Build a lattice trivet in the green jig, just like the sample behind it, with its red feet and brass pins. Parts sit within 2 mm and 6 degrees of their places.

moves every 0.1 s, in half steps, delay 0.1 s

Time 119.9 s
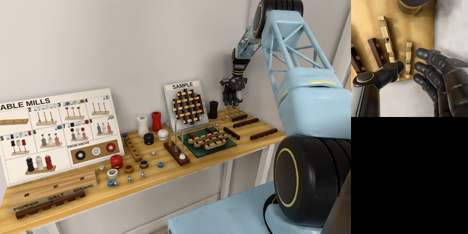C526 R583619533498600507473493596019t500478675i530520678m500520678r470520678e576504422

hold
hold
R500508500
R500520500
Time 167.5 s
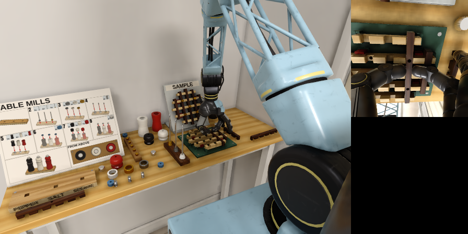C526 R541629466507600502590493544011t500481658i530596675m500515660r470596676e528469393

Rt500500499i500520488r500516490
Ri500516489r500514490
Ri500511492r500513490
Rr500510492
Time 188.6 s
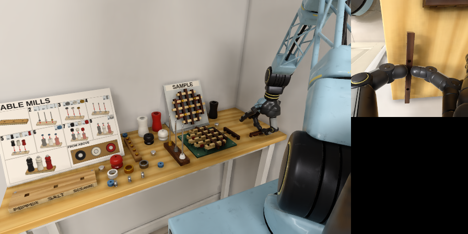C526 R600625467497600508465491593005t500484658i530611668m500512660r470615665e594467388

R417468490500548500500t500507496i500496502m500489494r500495503
R416482491500550500500i500496503r500493504
R416490491500550500500t500508495i500495503m500488493r500492505
R417496490500550500500i500494503m500487493r500492505
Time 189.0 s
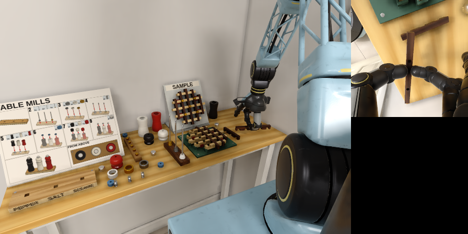C526 R585620466499600509496491599005t500484658i530607670m500512660r470608669e580461387

R417498490500550500500t500509495m500486492r500494504
R417500490500548500500i500496502r500495503
R417500490500548500500t500510494i500496502m500485491r500496502
R418498492500548500500
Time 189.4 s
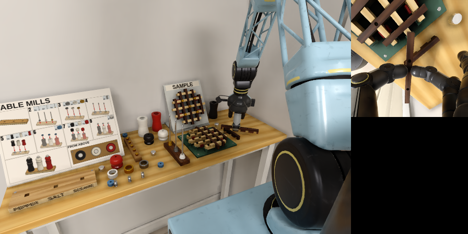C526 R567620464503600509532490594004t500485658i530601673m500512660r470601674e562459387

R417500490500548500500i500496502m500484491r500497501
R414500490500550500500i500497502r500497501e422504493
R414500490497552500500i500497502r500496501
R413500491498552501500
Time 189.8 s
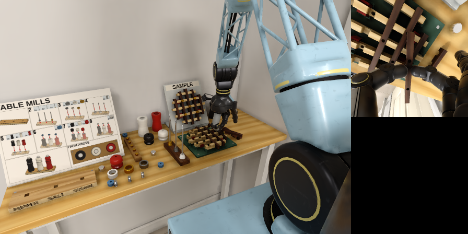C526 R547620461506600507568491573004t500484658i530596676m500512661r470596676e541460385

R410502491500550500500
R409502490500546500500
R417506490500538500500
R444514493500522500500
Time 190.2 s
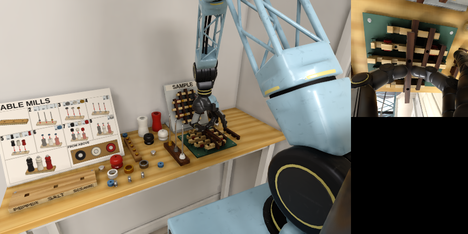C526 R529621459508600504588491546004t500484658i530595676m500512661r470594676e524462383

R470518497
R490510501500500500500
hold
hold
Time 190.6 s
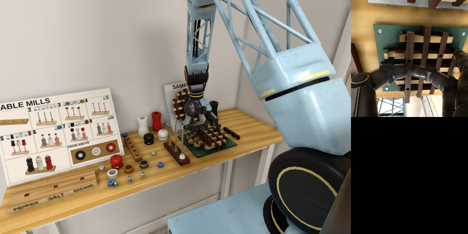C526 R525623458509600504590490543004t500484658i530595676m500512661r470594676e521464383

hold
Ri500509495r500507497
Ri500510495r500510495
R500500500i500510495
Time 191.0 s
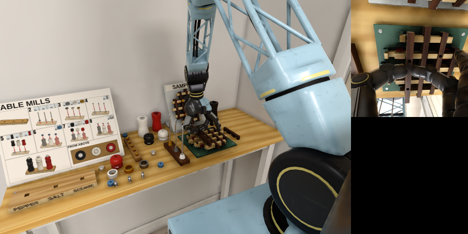C526 R525623458509600504590491543004t500484658i530601673m500512661r470599674e521464383

Ri500509494r500509495
Ri500509494r500509494
Ri500509494r500509494
Ri500509494r500509494
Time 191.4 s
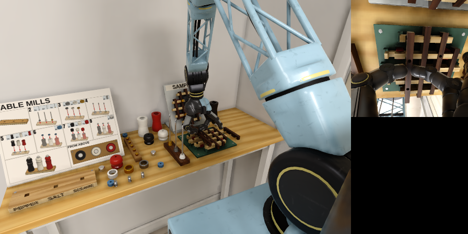C526 R525623458509600504590491543004t500484658i530612667m500512661r470610667e521464383

Ri500509493r500509494
hold
hold
hold
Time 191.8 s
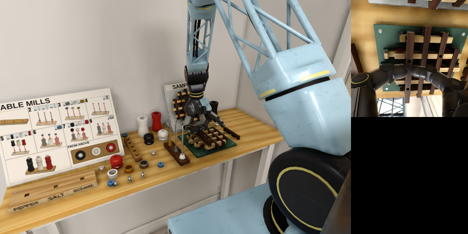C526 R525623459509600504590491543004t500484658i530620660m500512661r470618662e521464383

R502502499497500500500
R502506499
R500508500
R499510498
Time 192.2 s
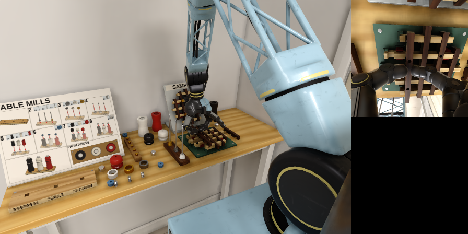C526 R525624458509600503590491543004t500484658i530621660m500512661r470618662e521464384

R499510498
R502512499
R502510499
R500510500
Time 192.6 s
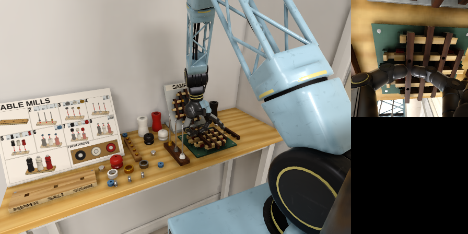C526 R525626458509600503590491543004t500485658i530621660m500512661r470618662e520466385

R500496500
hold
hold
hold
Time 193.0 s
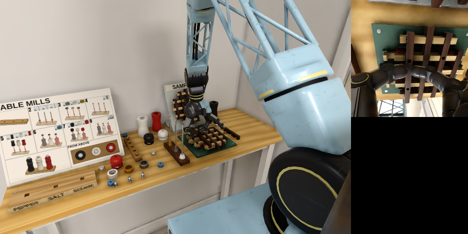C526 R525626458509600503590491543004t500484658i530621660m500512661r470618662e521466385

hold
hold
hold
R500500503500498503500
R500502503
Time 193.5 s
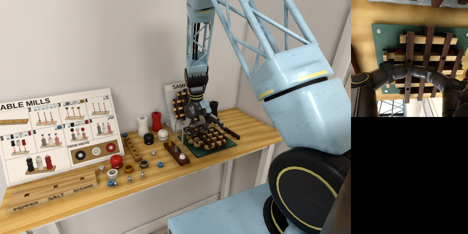C526 R525626459508600503589492544004t500484658i530621660m500512661r470618662e521466386

R498502501
R497502497
R499500496
R502500496
